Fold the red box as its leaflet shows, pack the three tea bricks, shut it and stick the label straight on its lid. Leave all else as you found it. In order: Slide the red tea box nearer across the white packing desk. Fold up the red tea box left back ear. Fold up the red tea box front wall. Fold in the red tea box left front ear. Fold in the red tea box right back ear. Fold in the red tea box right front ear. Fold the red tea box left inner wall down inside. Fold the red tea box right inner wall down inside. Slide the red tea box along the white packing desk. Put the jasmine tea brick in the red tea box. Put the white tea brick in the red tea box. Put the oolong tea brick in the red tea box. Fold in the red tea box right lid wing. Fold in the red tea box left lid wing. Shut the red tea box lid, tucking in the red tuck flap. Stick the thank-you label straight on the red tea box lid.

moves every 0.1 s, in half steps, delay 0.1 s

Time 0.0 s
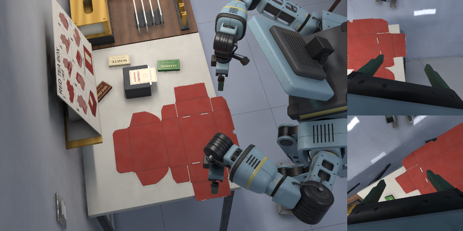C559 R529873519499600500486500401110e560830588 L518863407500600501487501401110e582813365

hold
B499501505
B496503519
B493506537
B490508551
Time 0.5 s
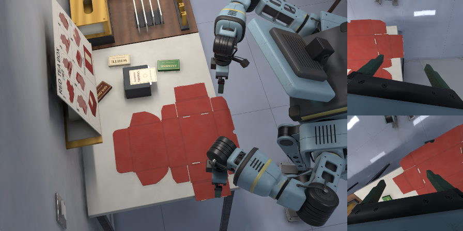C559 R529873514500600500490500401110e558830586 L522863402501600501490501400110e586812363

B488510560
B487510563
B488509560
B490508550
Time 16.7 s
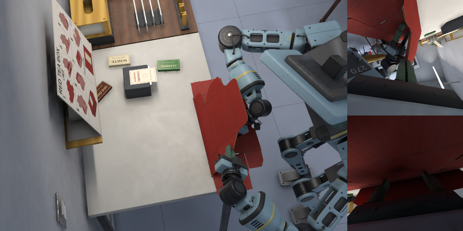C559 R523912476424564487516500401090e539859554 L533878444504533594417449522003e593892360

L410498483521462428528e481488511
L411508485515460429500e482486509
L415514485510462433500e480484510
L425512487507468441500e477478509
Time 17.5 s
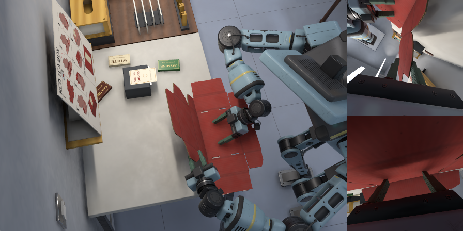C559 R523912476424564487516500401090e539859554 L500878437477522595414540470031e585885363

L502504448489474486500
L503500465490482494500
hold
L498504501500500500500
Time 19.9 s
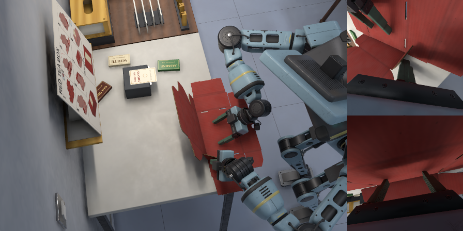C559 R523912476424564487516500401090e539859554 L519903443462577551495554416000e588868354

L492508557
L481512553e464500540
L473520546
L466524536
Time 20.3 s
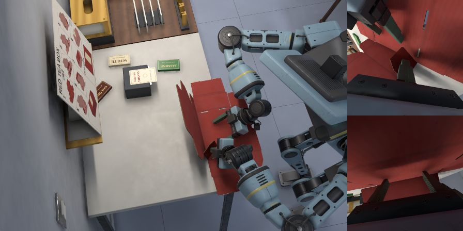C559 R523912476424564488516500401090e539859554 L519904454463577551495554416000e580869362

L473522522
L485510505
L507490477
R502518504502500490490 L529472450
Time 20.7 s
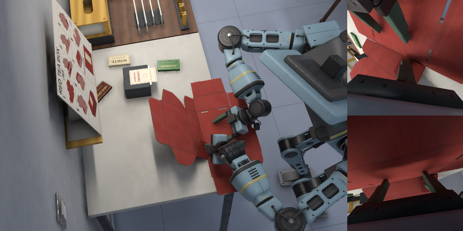C559 R523912476424564488516500401090e539859554 L514907461463577552495554416000e576870367

R500508513506498471500 L545456441
R496496524511498448500 L555450449499500498500
R494492534513500438500 L566466480488496493500
R497494539512500437500 L572486507476492487500e487458506
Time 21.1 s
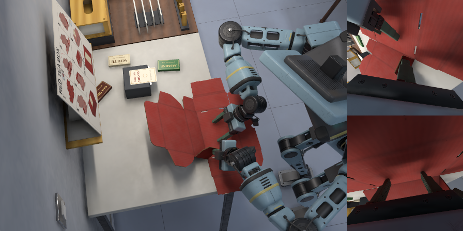C559 R522912478434574489517501401080e540855559 L521900450462577552495554416000e585867356

R498498541510500438500 L575496522470490483500e466454530
R497500539510500438500 L575498522470490483500e461458539
R499510529508500447500 L578504525470490488500e458464547
R501522520506500462500 L584510531471490490500e453466560
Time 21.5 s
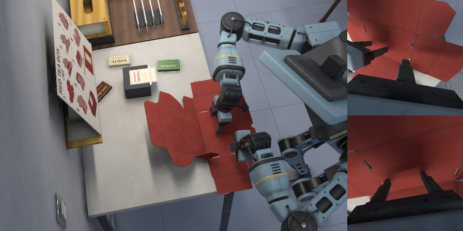C559 R521911488481598497517500402080e542852566 L539897452468589532506535407000e580858361

R502528513505500478500 L587520543472492493500e448474576
R501524506 L591530552472492498500e441484599
R501522502 L591538556473492500500e442490619
L584544555476492501500e450498626
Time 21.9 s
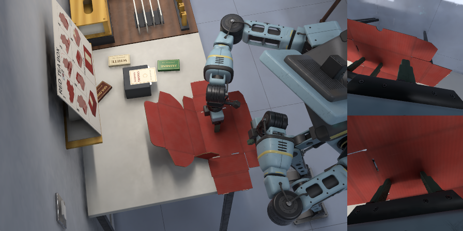C559 R521914490500600500517500402079e541855565 L558901460471595510513514402000e569852377

L551562537483494502500e468518591
L516582515491498500500
L491588500
L485584496499500498500
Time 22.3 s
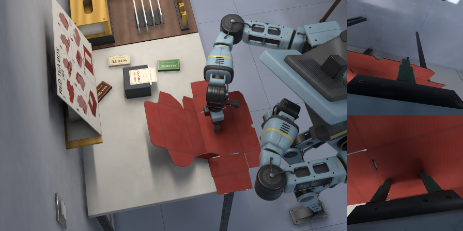C559 R521914490500600500517500402079e541855564 L571914468469595495517501401000e561856397

L488552497
hold
L497502499
hold
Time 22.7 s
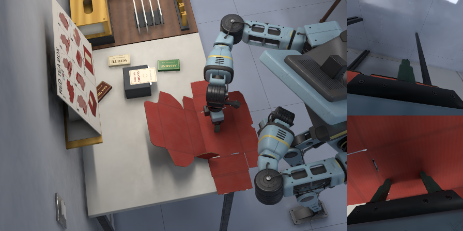C559 R521914490500600500517500402079e541855564 L569926467470595495517500401000e562863397

L496498500500500500500
L489488501
L482478500e499478494
L485464501e499468498
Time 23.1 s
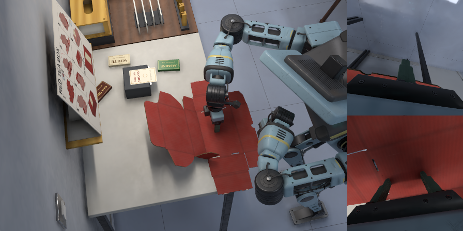C559 R521914490500600500517500402079e541855564 L568925467470595495517500401000e562862396

L487450502
L485446501
L479446497
L471444496
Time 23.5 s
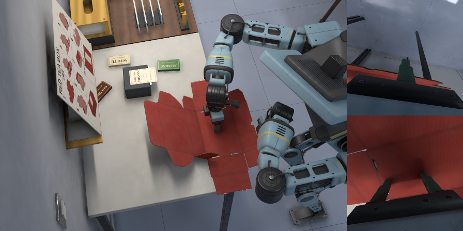C559 R521914490500600500517500401079e541854564 L566917467470595495517500401000e562856395

L466442494
L461450492505502502500
L454462491512502503500
L451480490512504503500
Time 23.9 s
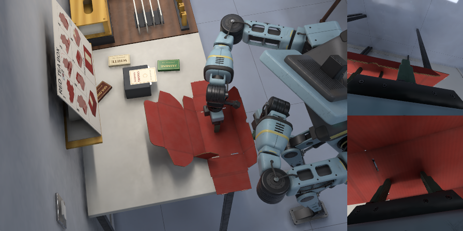C559 R521914490500600500517500401079e541854564 L560905466470595495517501401000e563850391

L448494489512504503500e515500462
L449504491512504503500e514508464
R504522503 L451510490512504503500
L454518491513504505500
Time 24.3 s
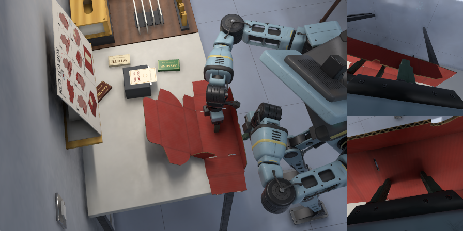C559 R521914490499600500517500401079e541854564 L550902465468595507513511402000e566851383

L458522491512504506500
L470520492506502504500
L487512495503500501500
L517494494506500499500
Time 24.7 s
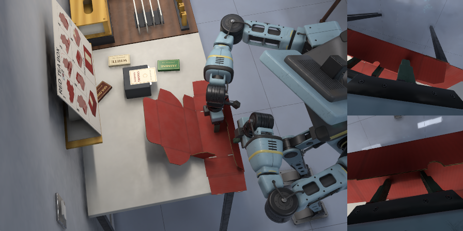C559 R521914490499600500517500401079e541854565 L543905463467593515510520402000e568856378

L547478491510502502500
L565482489512504503500
L571490495513504500500e521502465
L559496507512502488500e510502484
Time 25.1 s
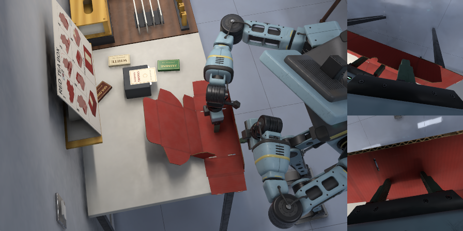C559 R521914490499600500517500401079e541854565 L551902462466591522508527404000e572856372

L544496512513502476500e507508488
L538504491516502468500e526520466
L536512459518500463500
L531520430519500457500
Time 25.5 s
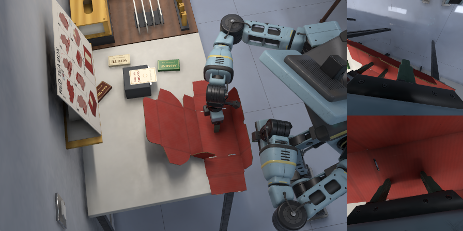C559 R521914490499600500517500401079e541855564 L561901462477592531510534406000e575858366

L520524417520502455500
L500520431514502469500
L485512459505500487500
L487506482500500496500
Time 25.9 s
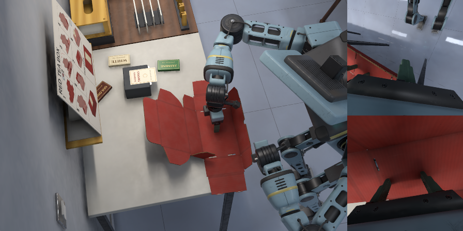C559 R521914490499600500517500401079e542855565 L566905446507589544522542412000e592865350

hold
hold
hold
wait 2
L496502502
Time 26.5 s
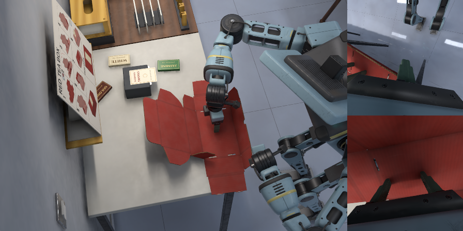C559 R521914490499600500517500401079e541854565 L564906444508589544523542412000e593866349

hold
L496502502
hold
hold
L455498489
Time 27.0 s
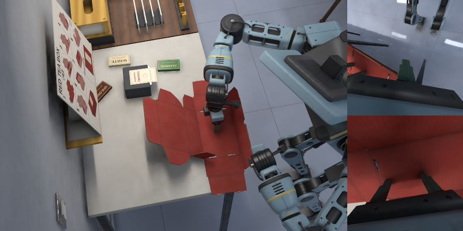C559 R521914490499600500517500401079e541854565 L564906444508589544523542412000e592866350

L412494478e477492518
L413490491e469490524
L433488512e464492531
L448490530
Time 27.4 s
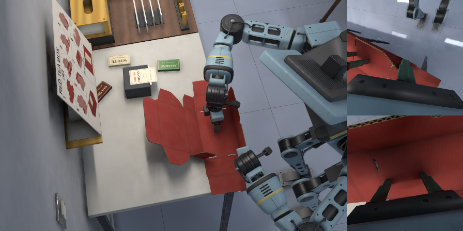C559 R521914490499600500517500401079e541854565 L549905442508589544523542412000e588865353

L452494539
L460500546
L471504551
L486506553
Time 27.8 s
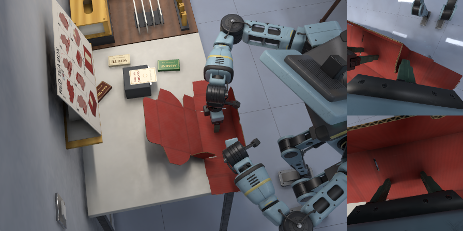C559 R521914490499600500517500401079e541854564 L540904451509589544523541412000e580864362

L497510555
L510516553
L521522548e484502523
L522518532e491500513
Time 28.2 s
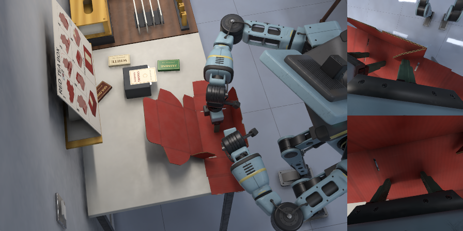C559 R521914490499600500517500401079e541854564 L541906463508589544523541412000e574866370

L511510514
L481498493
L454488478500502500500
L440490473496504506500
